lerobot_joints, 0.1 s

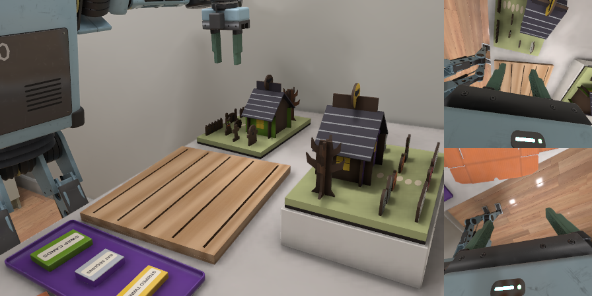R joints 68 102 -48 119 -81 90 -160, 310 -507 1057, 0 0 -100, 0 -100 0, 110. L joints 77 82 -50 123 92 -100 135, 358 411 1047, 1 0 -100, 100 9 1, 50. Torso joints 476. Base. Camera 1026 -334 1235, -63 67 -40, 74 67 -5
{"right_j1.pos": 68.1, "right_j2.pos": 102.3, "right_j3.pos": -47.8, "right_j4.pos": 119.0, "right_j5.pos": -81.4, "right_j6.pos": 89.7, "right_j7.pos": -160.4, "right_grip.pos": 100, "left_j1.pos": 76.8, "left_j2.pos": 82.4, "left_j3.pos": -50.3, "left_j4.pos": 122.9, "left_j5.pos": 91.7, "left_j6.pos": -100.0, "left_j7.pos": 134.6, "left_grip.pos": 45, "t1.pos": 475.8, "forward.pos": 0.0, "left.pos": 0.0, "turn_left.pos": 0.0}

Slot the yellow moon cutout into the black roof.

{"right_j1.pos": 68.0, "right_j2.pos": 102.2, "right_j3.pos": -47.8, "right_j4.pos": 119.0, "right_j5.pos": -81.5, "right_j6.pos": 89.6, "right_j7.pos": -160.4, "right_grip.pos": 100, "left_j1.pos": 78.1, "left_j2.pos": 82.1, "left_j3.pos": -51.7, "left_j4.pos": 123.1, "left_j5.pos": 92.0, "left_j6.pos": -99.9, "left_j7.pos": 135.2, "left_grip.pos": 45, "t1.pos": 476.1, "forward.pos": 0.0, "left.pos": 0.1, "turn_left.pos": 0.0}
